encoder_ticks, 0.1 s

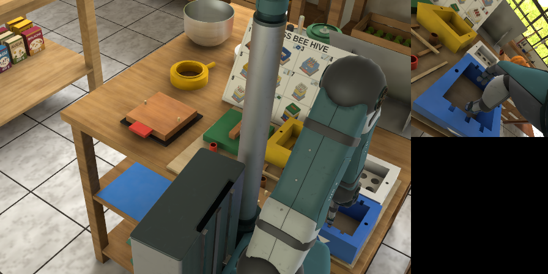R joints -82 26 138 -23 0, 108 429 81, 0 2 -100, 14 99 2, 62, tips 15 8 125, 21 85 126, 4 85 125. Torso joints 708. Base. Camera 163 -486 1053, -33 68 -66, 88 47 4
1120,2349,3621,1788,2047,62,15,8,125,21,85,126,4,85,125,708,0,0,2048

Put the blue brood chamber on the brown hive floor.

1119,2376,3618,1764,2047,65,15,5,125,21,88,126,4,88,125,708,0,0,2048
